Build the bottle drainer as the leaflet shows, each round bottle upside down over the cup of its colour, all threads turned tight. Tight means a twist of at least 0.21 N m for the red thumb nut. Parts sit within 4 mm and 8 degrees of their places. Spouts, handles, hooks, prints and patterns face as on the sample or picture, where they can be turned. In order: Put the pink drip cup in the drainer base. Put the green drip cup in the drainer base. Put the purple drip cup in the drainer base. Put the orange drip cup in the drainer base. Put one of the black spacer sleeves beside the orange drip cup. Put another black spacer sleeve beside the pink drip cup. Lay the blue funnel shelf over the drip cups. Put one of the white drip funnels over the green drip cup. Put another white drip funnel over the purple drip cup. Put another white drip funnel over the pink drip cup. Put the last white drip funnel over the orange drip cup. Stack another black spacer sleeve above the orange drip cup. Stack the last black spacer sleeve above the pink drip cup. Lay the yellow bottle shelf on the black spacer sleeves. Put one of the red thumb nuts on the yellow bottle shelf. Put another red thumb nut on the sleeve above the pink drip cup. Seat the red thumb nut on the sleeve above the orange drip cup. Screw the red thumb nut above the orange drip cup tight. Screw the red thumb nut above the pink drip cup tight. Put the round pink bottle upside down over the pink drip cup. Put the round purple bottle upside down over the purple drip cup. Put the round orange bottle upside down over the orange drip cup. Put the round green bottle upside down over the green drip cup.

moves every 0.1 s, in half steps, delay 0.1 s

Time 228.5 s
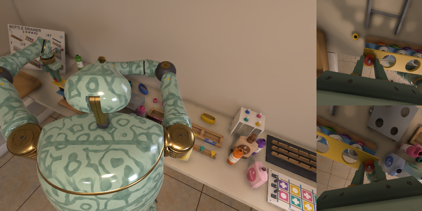C548 R448682413500600500599500513028e520621406 L367682450501600499583499445028e359621379

R503500495500608500500 L504498501500608500500
R503500495498608499500 L504498501500608500500
R501500496497606500500 L504498501500608500500
R501500496499606502500 L504498501500608500500
R501500496500608500500 L504498501500608500500
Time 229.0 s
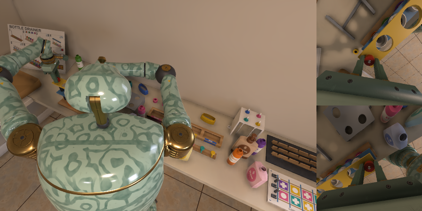C548 R448682413501600500563500423028e520625407 L367682450501600500497500400028e359621379

R501500496500606500500 L504498501500606500500
R500500497500594500500 L504498501500594500500
R501502498500576500500 L504498501500578500500
R501502498499544502500 L503498500500544500500
L503498500500516500500
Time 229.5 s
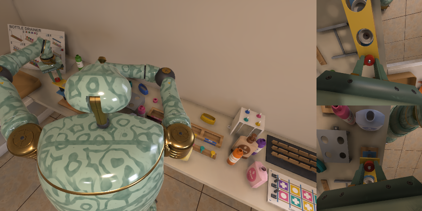C548 R448682412501600500479500402028e520630408 L367682450501600500420501441028e359620379

hold
hold
R501500498500500500510 L503496500500498500510
hold
L503498500
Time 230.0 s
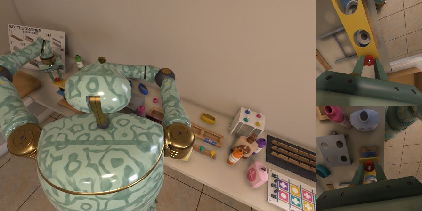C548 R448682412501600500471500404039e520630408 L368682451501600500415501447039e359620379

hold
R500500497500494500500 L498500499500494500500
R501500498500468500500 L498500499500468500500
R500500500500436500500 L501498498500438500500e500496500
R500498500500414500500e498490499 L501498498500414500500
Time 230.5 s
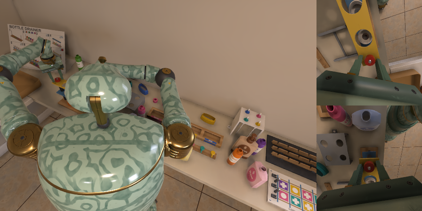C548 R448683412501600500482500402038e520630408 L368682451501600500422501438038e359620379

R500498497500400500500 L501498498500400500500
R501500498500394500500 L500500500500394500500
R500498500499392502500 L500498500501392498500
R501498498500394500500 L500500497501392498500
R501498498500394500500 L500498497500394500500
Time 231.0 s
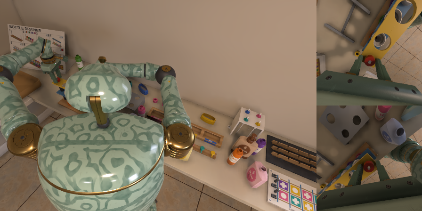C548 R448683412500600500568499426038e520626407 L368682451501600500502500400038e359620379

R500498500500392500500 L501498498500394500500
R500498500500394500500 L503500500500394500500e502496501
R501498498500394500500 L500500500500392500500
R500498497499392502500 L500498500500392500500
R500500500500392500500 L500500497500394500500
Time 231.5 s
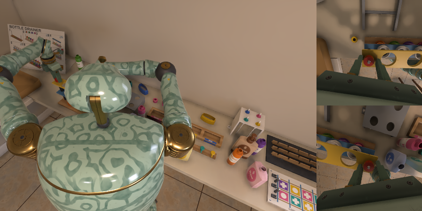C548 R448682412501600500598499518038e520620406 L368682451501600500586499449038e359621379

R500498500500394500500 L500500497500394500500
R501498498500394500500 L501498498500392500500
R501498498500392500500 L501498498500392500500
R501498498500392500500 L501498498500392500500
R500500500500392500500 L500498500500392500500
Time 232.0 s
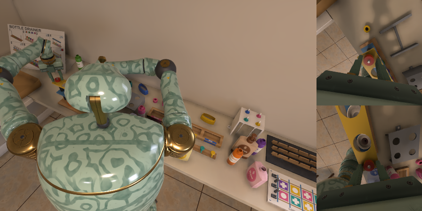C548 R448682412501600500536500593038e519617405 L368682450501600500589499546038e358622379

R498500499500392500500 L500500500500394500500
R498498499499394502500 L501500498500394500500
R501498498500392500500 L501500498500392500500
R503500500500392500500e497500500 L501498498500392500500
R501500498500392500500 L500498500500392500500
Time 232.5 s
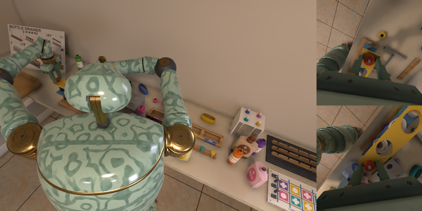C548 R448682412500600500440500580038e519614405 L368682451501600500508500600038e358624379

R500498500500394500500 L500500500500394500500
R500498500500394500500 L501498498500394500500
R500498497500394500500 L500498497500392500500
R501498498500394500500 L501498498500392500500
R500500500500394500500 L501500498500396500500e500498497
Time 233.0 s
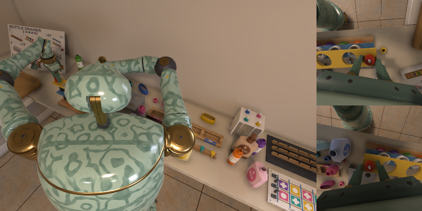C548 R448682412500600500400500491038e519613404 L368681451501600500419501559038e357626379

R500500500500406500500 L501500498500408500500
R501498498501424498500 L501498498501424498500
R501498498501456498500 L498500499501456498500
L498500499500484500500
hold
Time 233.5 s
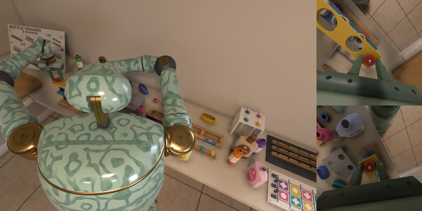C548 R448682412501600500434501425038e518612404 L368682451501600500401501487038e357626379

R500500500500500500476 L503498500500502500477
hold
hold
hold
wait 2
R501500498500532500500 L504498498500532500500
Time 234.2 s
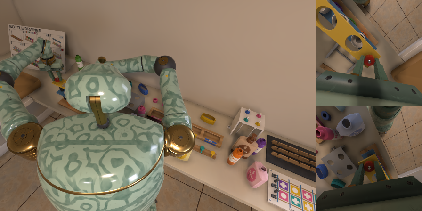C548 R448682412501600500435501424029e518612404 L367682451501600500401501486028e357626379

R501500498500566500500 L504498498500566500500
R501500498500590500500 L504498498500588500500
R501500498500600500500 L503498500500600500500
R503500500500606500500 L503498500500608500500
R503500500500608500500 L503498500500610500500
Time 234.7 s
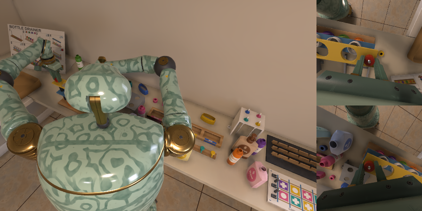C548 R448682412501600500401501486029e518612404 L367682451501600500416501554028e357625379

R503500500500608500500 L503498500500610500500
R503500500500608500500e504514505 L503498500500608500500
R503500500500608500500 L503498500500606500500
R503500500500606500500 L503498500500606500500
R503500500500608500500 L503498500500608500500
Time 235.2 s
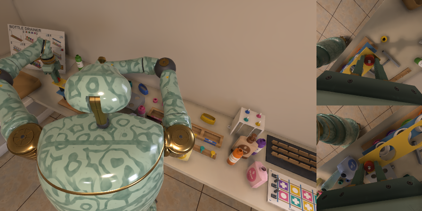C548 R448682412500600500436501577029e519615405 L368682450501600500502500600028e357624379

R504500498500608500500 L502498501500608500500
R504500498500608500500 L502498501502608501500
R504500498501608498500 L502498501502608501500
R504500498501608498500 L502498501502608501500
R504500498500606500500 L502498501502608501500
